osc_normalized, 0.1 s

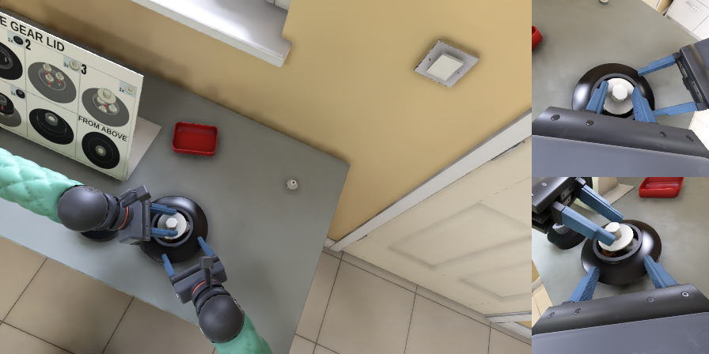R 609 22 34, 36 77 -52, 91 -42 0, 80. L 637 85 64, 52 -54 -66, -72 -69 0, 42. Camera 471 -118 905, 44 10 -89, 57 -80 18

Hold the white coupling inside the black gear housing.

[0.000, 0.000, 0.000, 0.000, 0.000, 0.000, -0.45, 0.000, 0.000, 0.000, 0.000, 0.000, 0.000, 0.96]
